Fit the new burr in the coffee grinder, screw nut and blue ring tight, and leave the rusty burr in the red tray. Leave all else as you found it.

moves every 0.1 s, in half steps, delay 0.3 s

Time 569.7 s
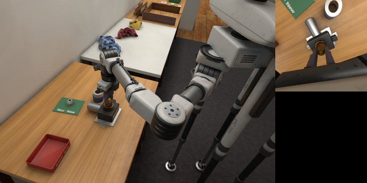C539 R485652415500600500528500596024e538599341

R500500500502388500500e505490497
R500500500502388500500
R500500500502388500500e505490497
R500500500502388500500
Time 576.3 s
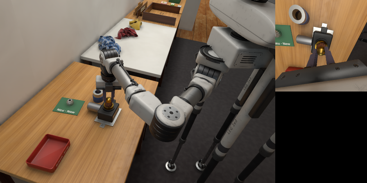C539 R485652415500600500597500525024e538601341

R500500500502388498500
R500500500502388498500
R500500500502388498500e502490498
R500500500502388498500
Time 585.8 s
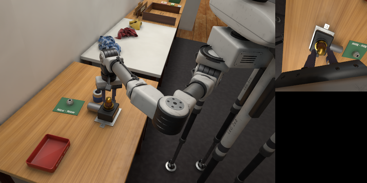C539 R485652415500600500404500474034e538594341

R500500500498604500500
R500500500498606502500e500508498
R500500500500606502500
R500500500500604500500e500504500
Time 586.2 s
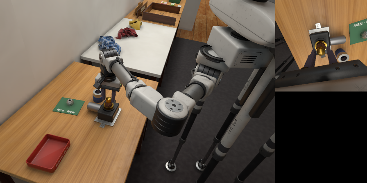C539 R485652415500600500407500538034e538596342

R500500500498604500500
R500500500498606500500
R500500500500606500500e498508502
R500500498500604500500
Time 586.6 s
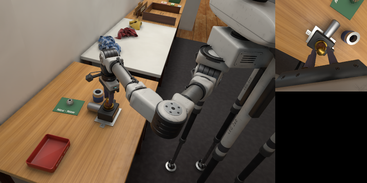C539 R485652415500600500451500587034e538597341

R500500498500604500500
R500502500500606500500e500504500
R500500502500606502500
R500500500500604502500
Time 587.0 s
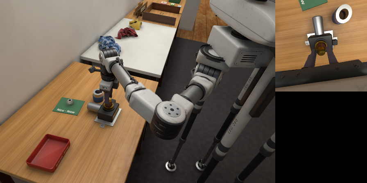C539 R485652415500600500526500596034e538599341

R500498500498602502500e498506502
R500500500498590500500
R500500500500572500465
R500500500500544500500
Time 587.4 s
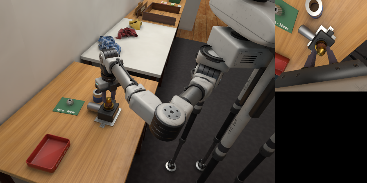C539 R485652415500600501586500550034e538601341

R500500500500514500500e502492498
R500500500500474500500
R500500500500442500500
R500500500500418500500
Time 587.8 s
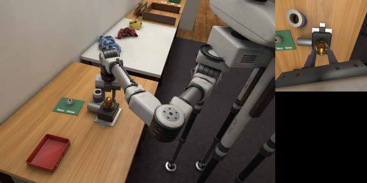C539 R485652415500600500600500499033e537602342

R500500500500404500500
R500500500500400500500
R500500500502400500500e502484500
R500500500502398500500
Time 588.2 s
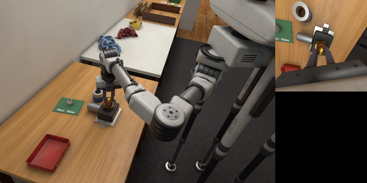C539 R485652415500600500594500535024e537601342

R500500500500398500500
R500500500502400498500e502492498
R500500500502400500500
R500500500502398500500
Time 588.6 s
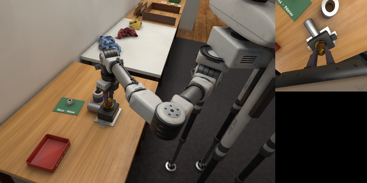C539 R485652415500600500545500589024e538600341

R500500500502398498500e500492502
R500500500502398498500
R500500500502398500500
R500500502502400500500e500490502
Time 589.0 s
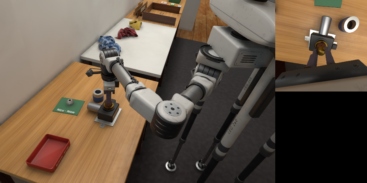C539 R485652415500600500464500593024e538597342

R500498502502400500500
R500498500502398500500
R500496500500400500500e502486500
R500496500500412500500
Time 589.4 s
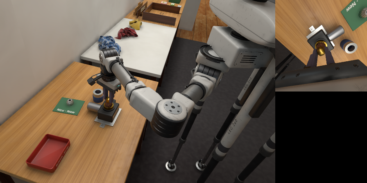C539 R485652415500600500410500544024e538595341

R500496502500430500500
R500498502502460500500
R500500500500486500500
R500500500500498500500
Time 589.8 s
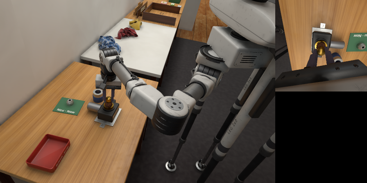C539 R485651414500600500401500484024e538594342

hold
R500498500
R500488500
R494478499500502500500
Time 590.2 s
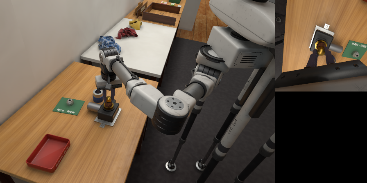C539 R485651415500600500406500467024e538593342

R474474487500512500500
R450476475500524500500e490490508
R423492462500538500500e481496515
R406510457500550502500
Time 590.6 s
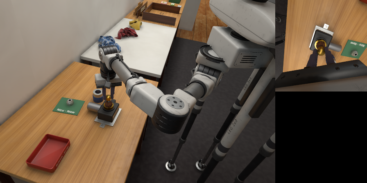C539 R484648414500600500405500468024e538592342

R404536457500556502500
R412558458500556502500
R436580470500554502500e479542515
R464594484498552502500e484542509
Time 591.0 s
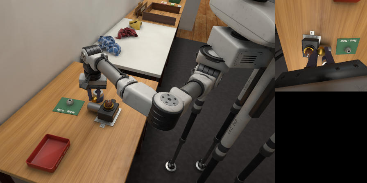C539 R467648406500600500400500498024e535593344

R485590493498540502500e495544505
R496580497500526500500e497544504
R500558500500512500500e500528502
R500542500e500520502
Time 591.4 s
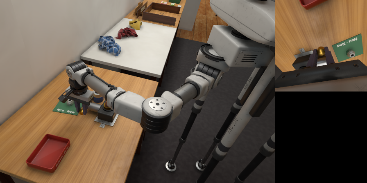C539 R456665401500600500407500536024e529601348

R500526500e500514502
R500514500e500504500
Re500502500
R500502500
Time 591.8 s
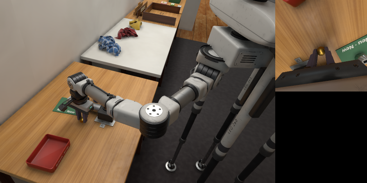C539 R456677400500600500410500543024e529609349

hold
hold
R500502500500500500512
hold
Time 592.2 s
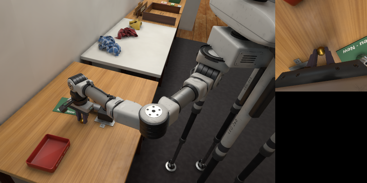C539 R456677401500600500410500543024e529609349

hold
hold
hold
hold
R500488500
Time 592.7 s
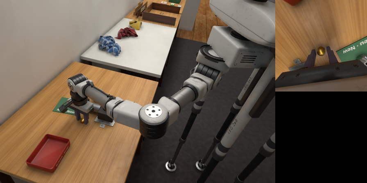C539 R456678401500600500410500543036e529609349

R500474500500502500500
R500448500500504500500
R502426500500510500500
R513406506500524500500
R530398513500538500500e512442490
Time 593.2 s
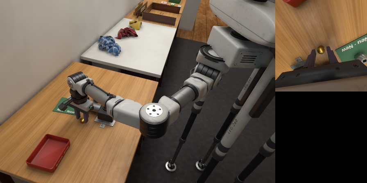C539 R456674401500600500410500544036e529608349

R558412527500548500500e521448483
R582436539500554500514e530464477
R596462545500558500500e530484477
R598482546500558500500e526490482
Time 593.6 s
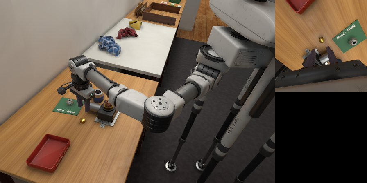C539 R460654403500600500421500561036e530599347

R582508539498556498500
R558530529500552498500
R530544515500538498500
R509548504500522500500
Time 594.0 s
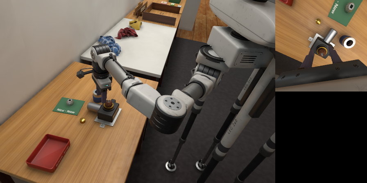C539 R480647412499600500453500588050e537594343

R502542500500510500500
R500530500
R500516500
R500506500500500500500
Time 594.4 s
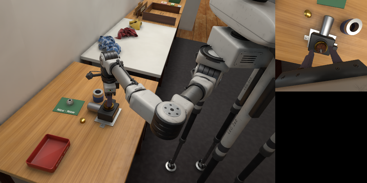C539 R485656415499600500476500597050e538599341

R500500500
hold
R500500500500500500460
R500500500500500500460
R500500500500500500460
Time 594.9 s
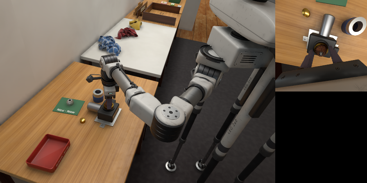C539 R485659415500600500477500597050e538601341

R500500500500500500460
R500500500500500500490
R500500500500500500490
R500500500500500500490
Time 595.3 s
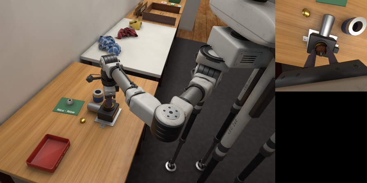C539 R485659415500600500477500597034e538601341

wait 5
R500488500
R500472500e497480504
R500454500e500468502
R496442497500502500500
R483444479500506498500
R465454455500508498500
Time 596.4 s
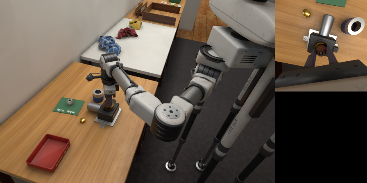C539 R485655415500600500477500597034e538598341

R448476428500510500500
R433494409500510502500
R424506401500510500500e509502494
R424510399500510500500
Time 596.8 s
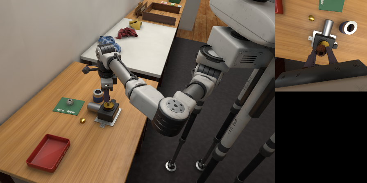C539 R480644408501600500481500598034e540595340

R424510399500512502500
R424512399498512502500
R422512401498512502500e479502515
R422514401498510502500e474500520
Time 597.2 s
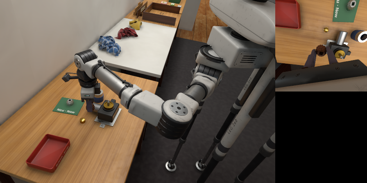C539 R467645390501600501488499599034e541596340

R424520401500510502500e465508526
R429532406500510502500e460514531
R446552429498510502500e466520529
R463564455498510502500
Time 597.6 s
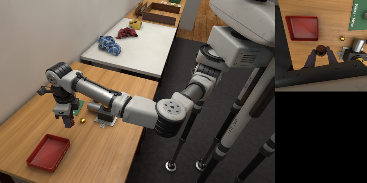C539 R451647368501600501496499600034e536597343

R481556478498508502500
R493538493
R498518500500502500500
R500506500
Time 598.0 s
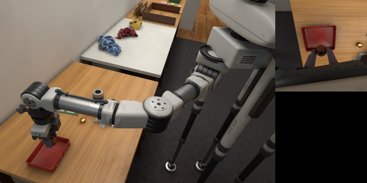C539 R439659352500600501504499600034e529603349

hold
hold
R500508500
R498522500
